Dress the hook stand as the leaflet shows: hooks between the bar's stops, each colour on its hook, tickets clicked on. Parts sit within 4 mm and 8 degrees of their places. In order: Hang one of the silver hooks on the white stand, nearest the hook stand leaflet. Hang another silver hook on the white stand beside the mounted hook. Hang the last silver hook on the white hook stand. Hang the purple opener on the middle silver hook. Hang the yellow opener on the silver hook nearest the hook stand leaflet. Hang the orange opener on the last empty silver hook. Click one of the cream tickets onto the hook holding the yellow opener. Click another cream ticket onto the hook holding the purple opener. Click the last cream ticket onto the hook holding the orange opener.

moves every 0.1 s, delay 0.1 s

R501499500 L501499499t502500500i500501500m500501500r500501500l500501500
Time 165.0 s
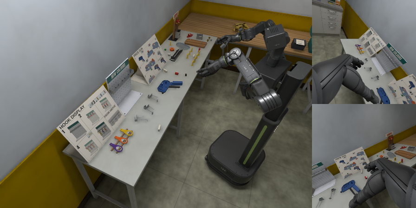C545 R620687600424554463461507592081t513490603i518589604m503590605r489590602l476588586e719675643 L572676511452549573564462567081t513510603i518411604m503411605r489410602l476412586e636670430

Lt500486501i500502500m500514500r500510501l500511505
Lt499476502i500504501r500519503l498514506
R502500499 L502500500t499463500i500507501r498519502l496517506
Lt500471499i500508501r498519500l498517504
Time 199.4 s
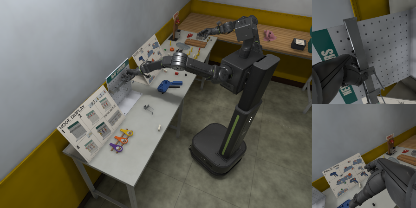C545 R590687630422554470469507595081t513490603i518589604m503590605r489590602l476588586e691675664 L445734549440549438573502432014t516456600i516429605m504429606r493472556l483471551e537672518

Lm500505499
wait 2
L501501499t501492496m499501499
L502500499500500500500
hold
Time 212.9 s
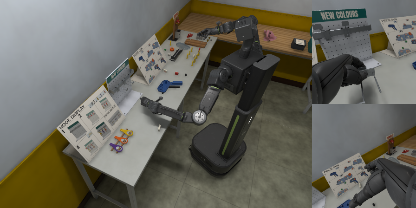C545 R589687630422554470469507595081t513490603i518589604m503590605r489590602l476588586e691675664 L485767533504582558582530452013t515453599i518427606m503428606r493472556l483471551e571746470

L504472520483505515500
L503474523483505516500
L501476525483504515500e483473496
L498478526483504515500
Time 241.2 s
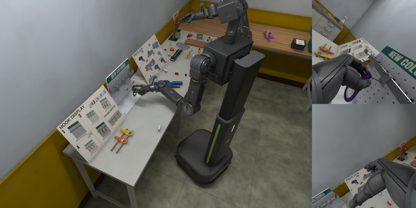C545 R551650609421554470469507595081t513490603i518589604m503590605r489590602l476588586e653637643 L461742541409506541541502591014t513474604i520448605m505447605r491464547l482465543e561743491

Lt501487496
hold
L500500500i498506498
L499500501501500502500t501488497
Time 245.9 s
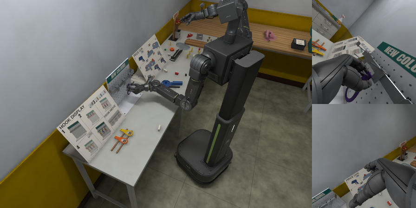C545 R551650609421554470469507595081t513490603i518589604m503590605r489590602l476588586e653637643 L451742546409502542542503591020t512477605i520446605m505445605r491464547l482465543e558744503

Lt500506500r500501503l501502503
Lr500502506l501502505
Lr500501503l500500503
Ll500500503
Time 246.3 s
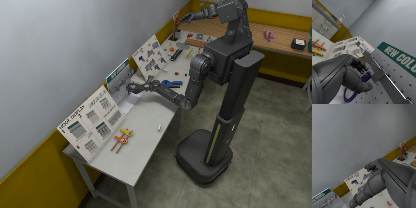C545 R551650609421554470469507595081t513490603i518589604m503590605r489590602l476588586e653637643 L451742546409502542542503591032t512483605i520439605m505438605r492466551l482467547e558744503

Lr500500502
L502500498
L505500497l500500501
L511499494r500500502e506500491
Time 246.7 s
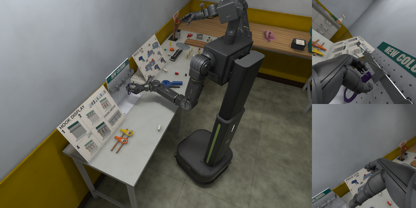C545 R551650609421554470469507595081t513490603i518589604m503590605r489590602l476588586e653637643 L451742546409502542542503591033t512484605i520438605m505438605r492466554l482467549e558744503

L518499491e510500484
L525499487l501500501
L530500485
L530499485e529499488
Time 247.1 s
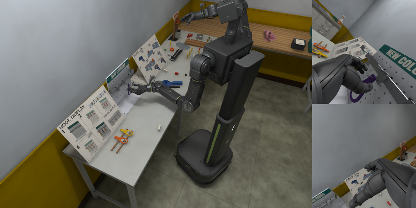C545 R551650609421554470469507595081t513490603i518589604m503590605r489590602l476588586e653637643 L459742542409502542542503591033t512484605i520438605m505438605r492466555l482467550e564744497

L525499487e529499495
L517499491e523499500
L509500495e513500502
L504500498
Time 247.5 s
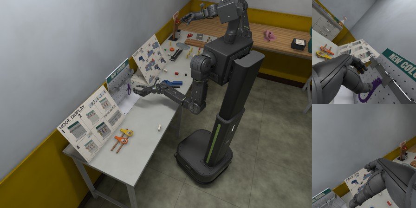C545 R551650609421554470469507595081t513490603i518589604m503590605r489590602l476588586e653637643 L465742539409502542542503591033t512484605i520438605m505438605r492466555l482467550e572744496

hold
hold
hold
L504497494499500498500e500498491
L509494488498500495500e500497479
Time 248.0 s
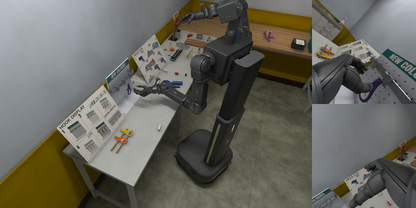C545 R551650609421554470469507595081t513490603i518589604m503590605r489590602l476588586e653637643 L466742539409502542542503591033t512484605i520438605m505438605r492466555l482467550e572744495

L516489478496500491500e501493464
L521485469494500487500e499489452
L523483461492500483500e501484447
L523483456490500480500e504482450
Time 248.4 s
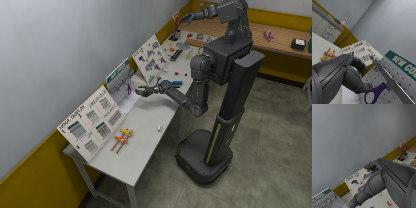C545 R551650609421554470469507595081t513490603i518589604m503590605r489590602l476588586e653637643 L471739531410514541542503591033t512484605i520438605m505438605r492466555l482467550e573741481

L520485454489500478500e506481456
L516486453489500478500e508483466
L511489454489500478500
L506492454489500478500e502487479
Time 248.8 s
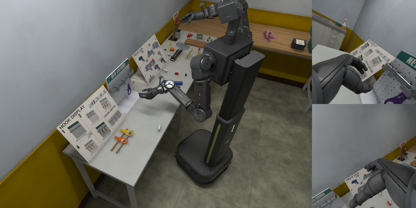C545 R551650609421554470469507595081t513490603i518589604m503590605r489590602l476588586e653637643 L478735516417540538542503590033t512484605i520438605m505438605r492466555l482467550e576735468

L500497455489500478500e497491485
L495500455489499478500e499502504
L489503457489499478500e503523545
L484506458489499479500e499540600
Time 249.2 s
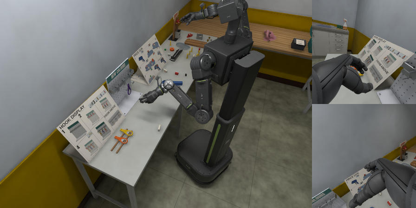C545 R551650609421554470469507595081t513490603i518589604m503590605r489590602l476588586e653637643 L478735501430565531543503590033t512484605i520438605m505438605r492466555l482467550e576735468

L480513461490499479500e482540641
L478522466490499478500e458523647
L475531472490499476500e442503618
L470536475490499476500e437491575
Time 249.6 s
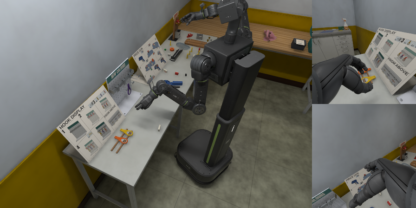C545 R551650610421554470469507595081t513490603i518589604m503590605r489590602l476588586e653637643 L471739487448583523543502590033t512484605i520438605m505438605r492466555l482467550e565745510

L464539477489499477500e440488536
L460541478489499478500e442485521
L457545482489499479500e442480519
L455547488489499479500e444477515
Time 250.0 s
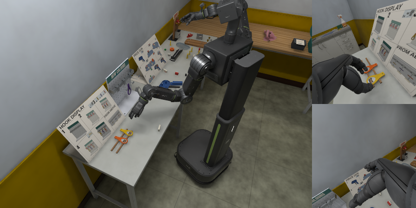C545 R551650609421554470469507595081t513490603i518589604m503590605r489590602l476588586e653637643 L460753479473595513544500590033t512484605i520438605m505438605r492466555l482467550e545740521

L456547495490500481500
L460543498491500484500
L469534499493500488500
L479524499495500492500
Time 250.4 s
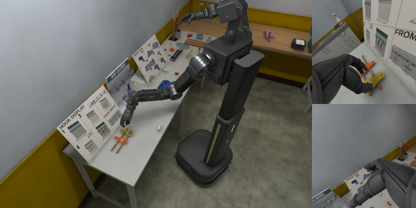C545 R551650609421554470469508595081t513490603i518589604m503590605r489590602l476588586e653637643 L446769476495600503543500590033t512484605i520438605m505438605r492466555l482467550e529734519

L489513499
L495505500
hold
hold
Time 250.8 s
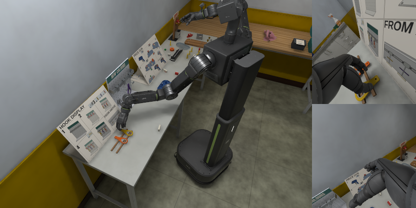C545 R551650609421554470469507595081t513490603i518589604m503590605r489590602l476588586e653637643 L442774476500600500543500590033t512484605i520438605m505438605r492466555l482467550e526732518

hold
hold
L501506500500499500500
L501514500
L501522500
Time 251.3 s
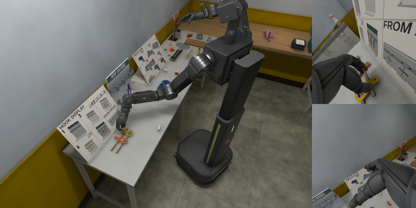C545 R551650609421554470469507595081t513490603i518589604m503590605r489590602l476588586e653637643 L442775476500600500543500590033t512484605i520438605m505438605r492466555l482467550e526732517

L502525500499500501500
L502521500
L501515500
L501508500
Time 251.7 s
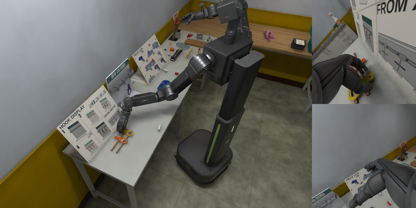C545 R551650609421554470469507595081t513490603i518589604m503590605r489590602l476588586e653637643 L442783476500600499543501590033t512484605i520438605m505438605r492466555l482467550e526733516

hold
L501500499
hold
hold
Lt500494500i500505500m500505500
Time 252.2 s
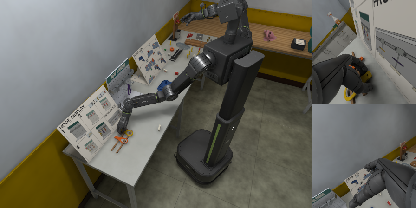C545 R551650609421554470469507595081t513490603i518589604m503590605r489590602l476588586e653637643 L442785476499600499543501590033t512484605i520438605m505438605r492466555l482467550e526733515

Lt500489500i500510500
Lt500495500i500505500m500505500
Lt500495500i500505500m500505500
Lt500497500m500505500
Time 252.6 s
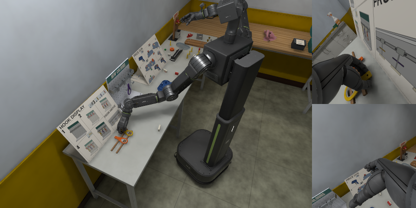C545 R551650609421554470469507595081t513490603i518589604m503590605r489590602l476588586e653637643 L442785476499600499543501590019t512476605i520446605m505444605r492466555l482467550e526733515

Lt501491498i499505499m500503499r500500499l500500499
Lt502483494i498508497m500506497r500500497l500500498
Lt502482493i498509497m500507496
L501498500t501484494i499509497m500508496l501500498
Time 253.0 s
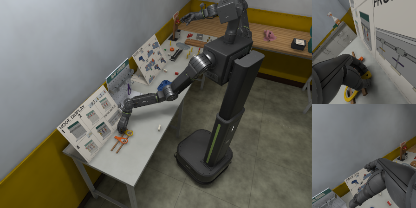C545 R551650609421554470469507595081t513490603i518589604m503590605r489590602l476588586e653637643 L442785476499600499543501590014t513473604i520447605m505446605r492466553l482467549e526733515

L501497500t501483494i499510497r500500498l501500498
L501493500t501481493i498512496m499509496r500500498
L501487500t502480492m499510496r500500498l500500498
L501481500r500500498l500500498
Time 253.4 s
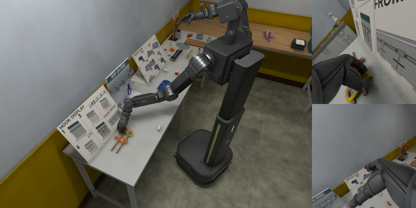C545 R551650609421554470469507595081t513490603i518589604m503590605r489590602l476588586e653637643 L442783476499600499543501590000t513463601i519455603m505452602r492466551l483467546e526733516

L502476500t502491496i500504499m500504499r500500498
L502476500t500513505i501494502m501494504r500500504l500500504
L501479500i501494502
L501485500
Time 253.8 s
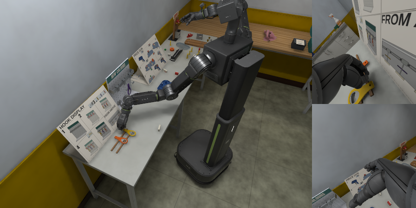C545 R551650609421554470469507595081t513490603i518589604m503590605r489590602l476588586e653637643 L442775476499600499543501590006t513468603i520451605m505450604r492466553l482467548e526732518

Lr500500502
hold
L501498499r500500501
hold
L503499499t500504500i500496500m500496500
L507499496t500509500i500491500m500491500
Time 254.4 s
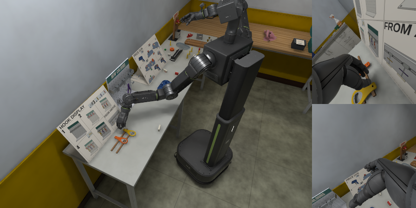C545 R551650609421554470469507595081t513490603i518589604m503590605r489590602l476588586e653637643 L442773476499600499543501590013t513473605i520448605m505448605r492466555l482467550e526732518

L513498493500501500500t500514500i500486500m500486500
L520499491500502500500
L525500492500503500500
L525502495
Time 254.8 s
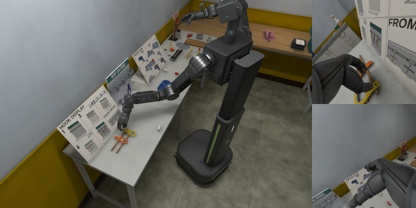C545 R551650609421554470469507595081t513490603i518589604m503590605r489590602l476588586e653637643 L447773474499600499544501590039t513486605i520435605m505435605r492466555l482467550e531735518

L520502498501502500500m500499500
L513502499
hold
hold
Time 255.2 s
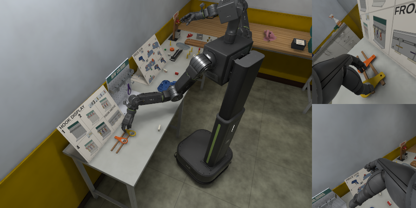C545 R551650609421554470469507595081t513490603i518589604m503590605r489590602l476588586e653637643 L453774473499600500546500589042t513488605i520434605m505433605r492466555l482467550e535737519

hold
hold
L501506500500500499500
L500514500
L500522499
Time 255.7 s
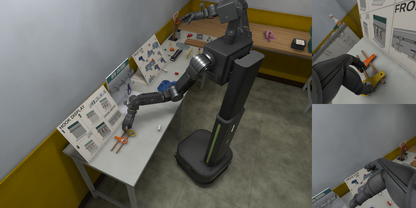C545 R551650609421554470469507595081t513490603i518589604m503590605r489590602l476588586e653637643 L453775473500600500546500589042t513488605i520434605m505433605r492466555l482467550e535737518

L501525499
L501522499
L501515500
L501508500
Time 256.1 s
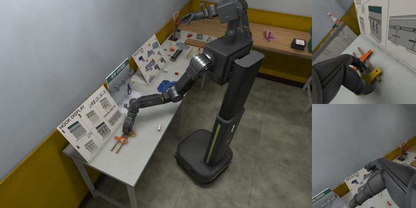C545 R551650609421554470469507595081t513490603i518589604m503590605r489590602l476588586e653637643 L453783473500600500546500589042t513488605i520434605m505433605r492466555l482467550e536737517

hold
hold
hold
Lt500497500i500503500m500503500
Lt500491500i500508500m500508500
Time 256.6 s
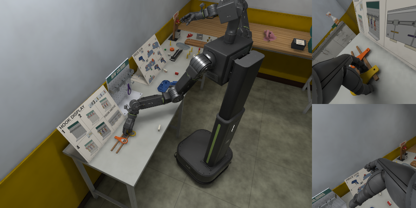C545 R551650609421554470469507595081t513490603i518589604m503590605r489590602l476588586e653637643 L453785473500600500546500589042t513488605i520434605m505433605r492466555l482467550e536737517

Lt500496500i500504500m500504500
Lt500492499i500503500m500503499r500500499
Lt500499500i500502500m500502500r499500500
Lt500496500i500505500m500505500r500500501
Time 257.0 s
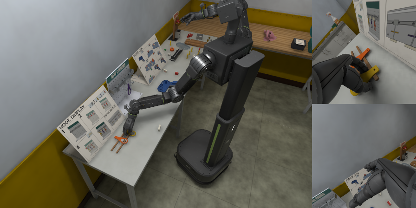C545 R551650609421554470469507595081t513490603i518589604m503590605r489590602l476588586e653637643 L453785473500600500546500589029t513480604i520439605m505439605r492466555l482467550e536737517

Lt500497500i500505500r500500501
Li500501499m500501499
Lt500491497i499502499m500503498r500500498l500500499
Lt501486496i499504499m500505498l500500498
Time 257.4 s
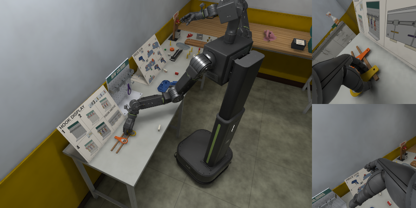C545 R551650609421554470469507595081t513490603i518589604m503590605r489590602l476588586e653637643 L453785473500600500546500589025t513480605i520443605m506441605r492466556l482467550e536737517

Lm500506498r500500497
L501497499t501487497i500506499m499508498l501500498
L501495499r500500498l501499498
L501490500t500485496i499508498m499510497r500500498
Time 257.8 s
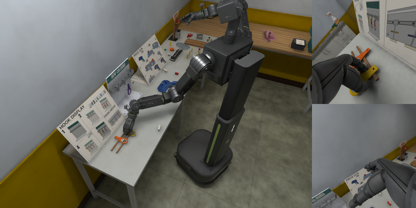C545 R551650609421554470469507595081t513490603i518589604m503590605r489590602l476588586e653637643 L453784473500600500546500589023t513477604i520444605m505441605r492467553l482467547e536737517

L501485500t500484496i499508498m500510497r500500498l500500498
L501479500t500483495i499508498m500510497r500500498l500500498
L501475500m500510497r500500498
L501476500t501482495r500500498l500500498
